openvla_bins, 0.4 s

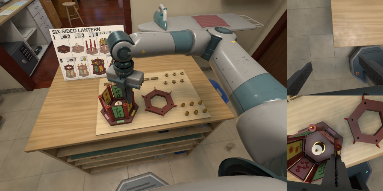R -67 22 569, 0 64 77, 94 27 -22, 3. L -516 100 370, 0 64 77, 97 -19 16, 128. Base. Head -14 50. Camera 579, 0 -64 -77

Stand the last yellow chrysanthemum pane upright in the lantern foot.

128 132 135 131 129 128 0 128 128 128 128 128 128 255 128 128 128 128 128
